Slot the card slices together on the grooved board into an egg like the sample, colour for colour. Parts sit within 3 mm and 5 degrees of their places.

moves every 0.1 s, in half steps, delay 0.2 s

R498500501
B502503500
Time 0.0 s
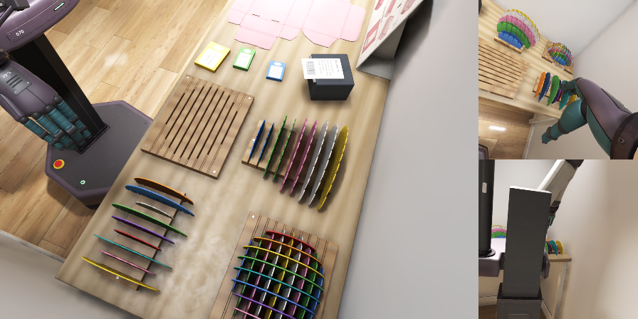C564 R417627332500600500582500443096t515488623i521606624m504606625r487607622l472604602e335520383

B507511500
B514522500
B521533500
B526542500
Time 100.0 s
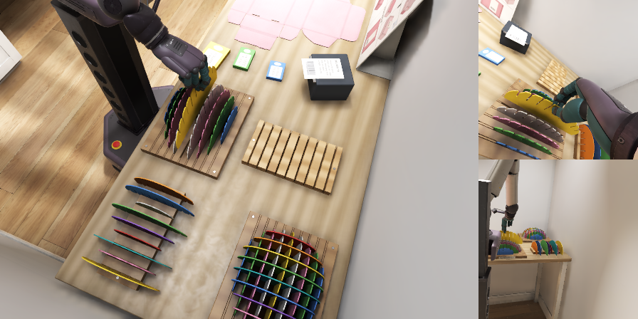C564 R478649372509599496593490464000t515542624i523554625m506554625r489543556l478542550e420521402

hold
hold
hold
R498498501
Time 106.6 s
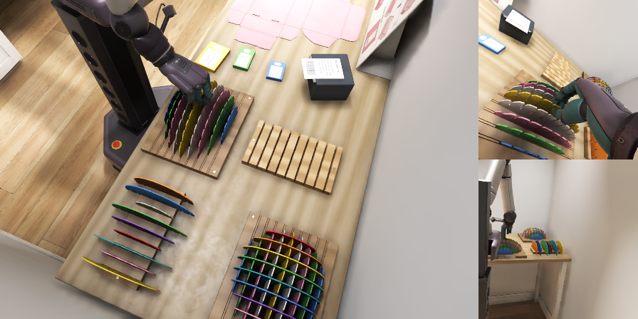C564 R478659372508599494592490462003t515539624i524557625m506557625r489543556l478542550e445525403

R498492501
R498484501501500497500t500498500m500499500r500499502l500499501
R498476501500498496500i500501500r500498506l501498505
R497472499501498493500r500499504l500498504
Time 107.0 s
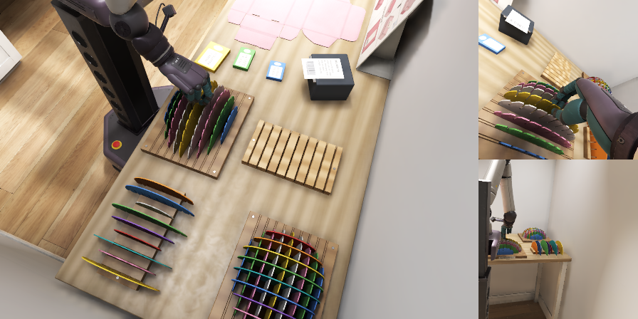C564 R478658372508599494592490462004t515538624i524556625m506558625r489543556l478542550e444524404

R496474500501496493500r501497504l501499506
R496480500501498493500r501498504
Rl501500504
Rr500500502
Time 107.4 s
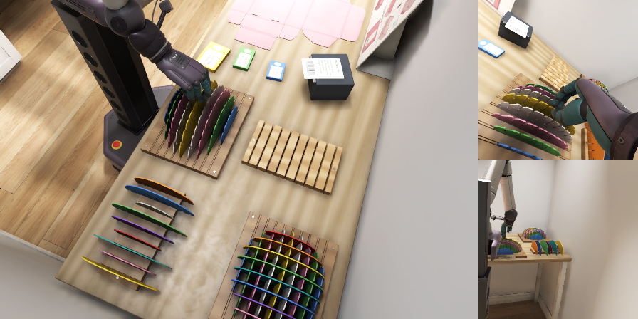C564 R478654371512599494592487463006t515536624i524557625m506557625r490540561l478540556e441522406

Rt500504500i500497500m500497500r499501503
Rt500505500i500495500m500495500
Rm500495500
R500500500t500503500i500496500m500498500
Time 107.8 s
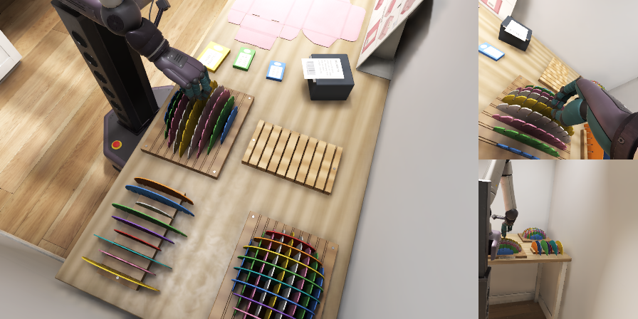C564 R478653372513599494592486463003t515538624i524556625m506556625r490540565l479540559e441522406

Rt501505498i499498499m500498499r500500499
Rt501509497i499496498m500496498r500500497l500500498
R498500501t501512496i499495498m499494497
R498506501t501504499i500498500m500497499r500500497l501500497
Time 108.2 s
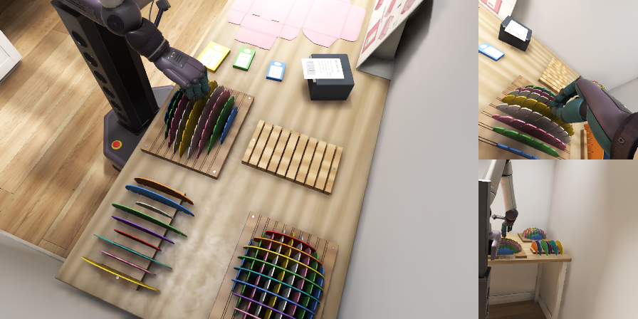C564 R478653371513599494592486463000t515542624i523552625m506552625r490540566l479540559e441522406

R496512502t500502500m500498500r500500497
R498516501t500502499l500500498
R497518499t500503499m500498499r500501498l500501498
R497514499t500505499i499498499
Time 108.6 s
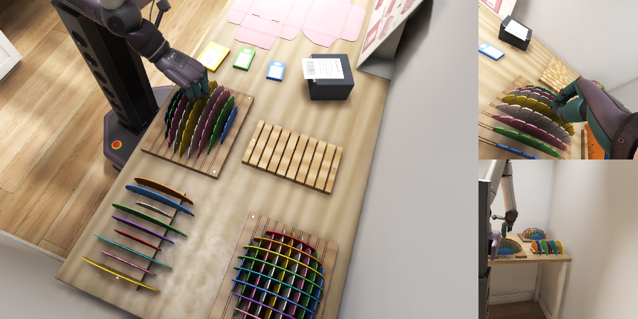C564 R478654371513599495592486463000t515543624i524552625m506552625r490540562l479540556e442523404

Rt501507498i499497499m499497498
Rr500501499
hold
hold
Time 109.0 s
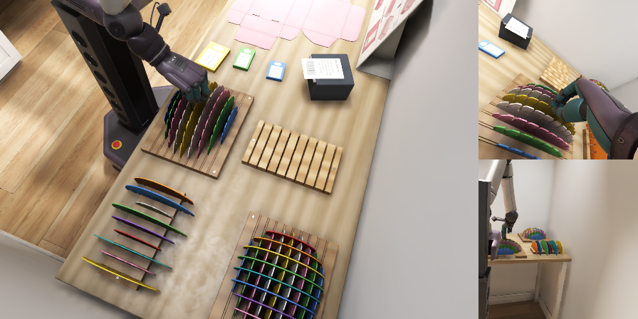C564 R478656371513599494592486463000t515543624i524552625m506552625r490541561l479541554e443524403

R488488474t501505498
R477476446500502500500t500500499i500500499m500500499r500500502l500500501
R467472418500516500500t500494500i500504500m501505500r500501503l501498503
R463478411500532500500t500492500i501507500m501507500r500500504l500499503
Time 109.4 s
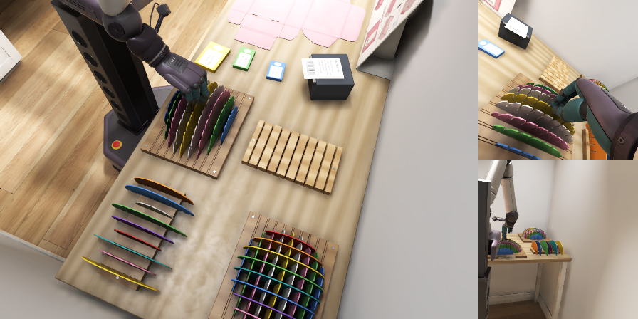C564 R477655368513599494592486463000t515543624i524552625m506551625r490541560l479541554e441524403

R464486413500544500500t500493501l500500503
R467490418499550498500i500504500r500500502l500500502
R469492426497552499500r500500502
R470494432497552499500r500499501
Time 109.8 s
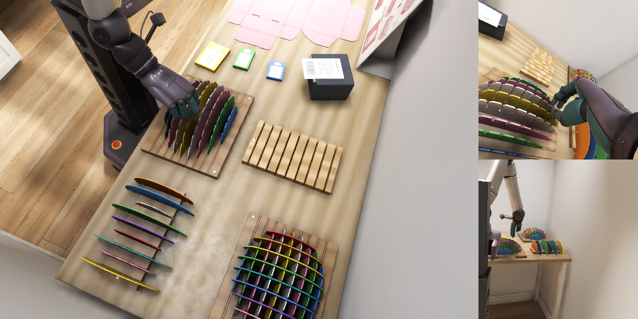C564 R472652353512599492582486445008t515536624i524558625m507558625r490541564l478540558e439524402

R472496436497552499500r500499501l500500501
R473498437498552501500r500499501
R475498438498552501500e551514511
R476498440498550501500e571520518
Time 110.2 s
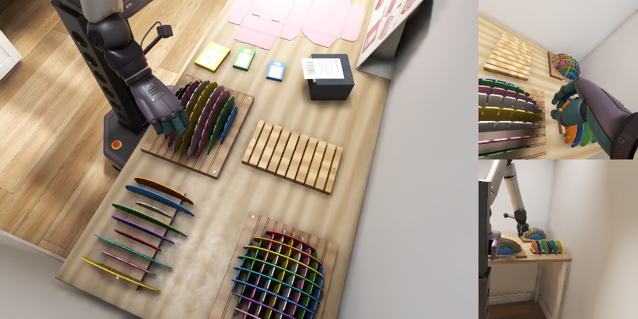C564 R467652342509599488562485423009t515535625i524559625m507558625r490540566l478539559e443525402

R477498442497550499500e585526522
R477498442497550499500e592532523
R476498440497552499500e593538524
R476496440497552499500e593546524
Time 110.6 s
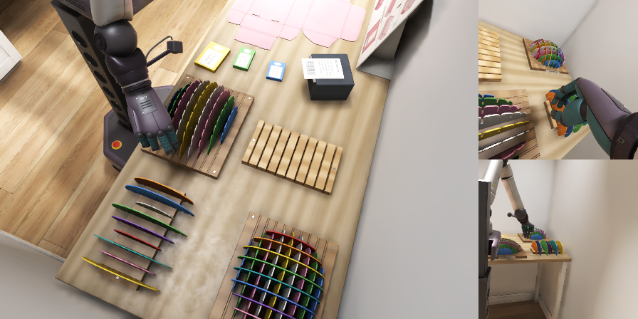C564 R463652332506599486538485409009t515535625i524559625m507558625r490540566l478540559e454528405

R475498438498552501500e589552522
R475498438498552501500e584556516
R474500436498552501500e575558509
R474502432496550502500e563558498
